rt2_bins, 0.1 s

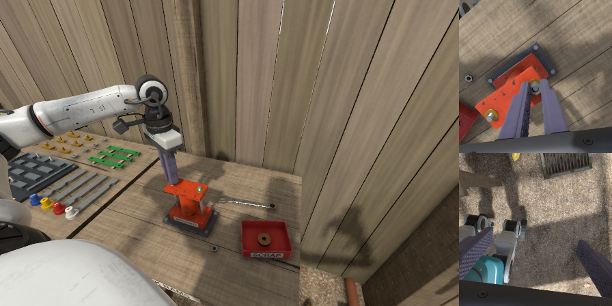R 300 -270 361, 0 0 -100, 0 -100 0, 128. L 351 459 172, 0 0 -100, 12 99 0, 16. Base. Camera 138 56 546, 64 53 -56, 64 -77 0

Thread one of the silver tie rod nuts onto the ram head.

0 128 128 128 128 128 128 0 128 128 128 127 127 85 255 128 128 128
